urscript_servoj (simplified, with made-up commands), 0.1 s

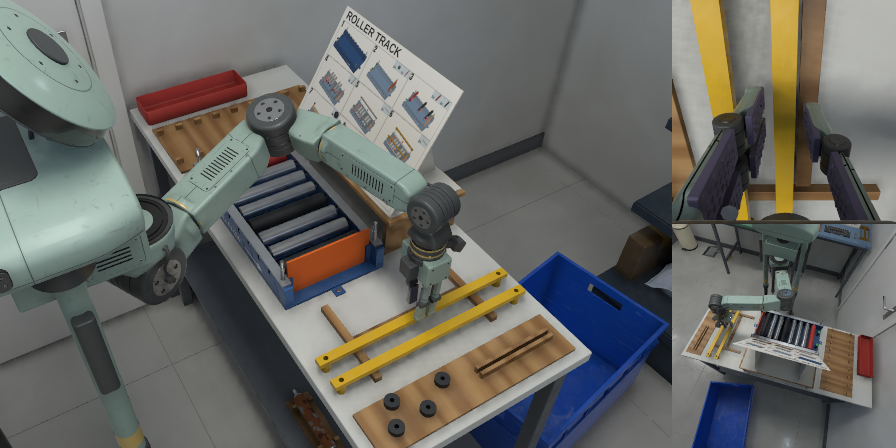R joints -27 107 89 102 73 87 -75, 675 -216 68, -1 0 -100, 0 100 0, 30. Torso joints 618. Base. Camera 86 -857 1076, 38 62 -68, 86 -52 1
servoj([-0.4637, 1.8666, 1.5613, 1.7758, 1.2748, 1.5243, -1.3040])
rq_move(192)
set_torso([0.618])
set_base([0.000, 0.000, 0.0000])

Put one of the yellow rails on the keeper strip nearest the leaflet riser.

servoj([-0.4707, 1.8652, 1.5611, 1.7838, 1.2793, 1.5182, -1.3035])
set_base([0.000, 0.000, 0.0003])
